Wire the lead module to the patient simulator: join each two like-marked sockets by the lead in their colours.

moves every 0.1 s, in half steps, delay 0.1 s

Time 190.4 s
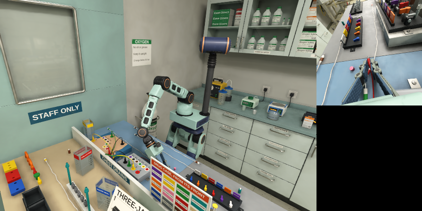C521 R521684460558568455440499420010e508567537

hold
hold
hold
R500498502
R501492504
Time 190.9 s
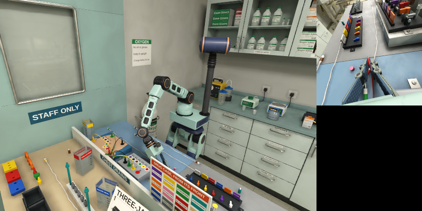C521 R521684460558568455440499420010e508567537

R498478502500498502500
R494462501501496506500
R491442498501492512500
R488426494500488518500
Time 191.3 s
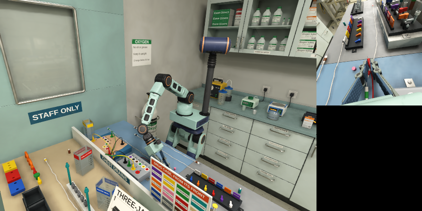C521 R521678461557570457441498419010e510563538

R485414487501486524500
R483406479502484528500
R481402471503482530500
R482400467501480533500
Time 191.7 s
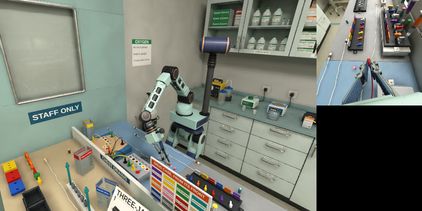C521 R517659457547581463452488413010e521550541

R480402466501480533500
R480398466501482533500
R480400466501482531500
R480400466501482533500
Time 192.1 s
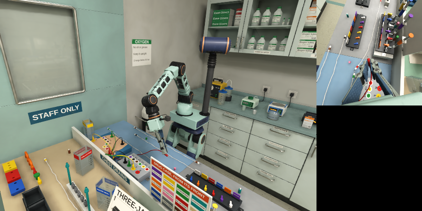C521 R512634449528591470472478406010e534543542

R480400466501482533500
R482400467501480533500
R480402467501480531500
R480400466501482531500
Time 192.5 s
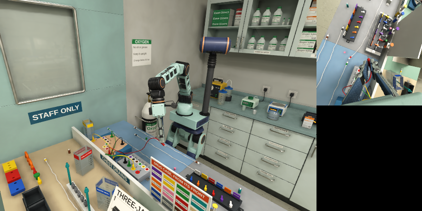C521 R508611441509596474492475404010e540543539

R480402466501482533500
R480404466499482533500
R479418470499480531500
R472436477501480533500
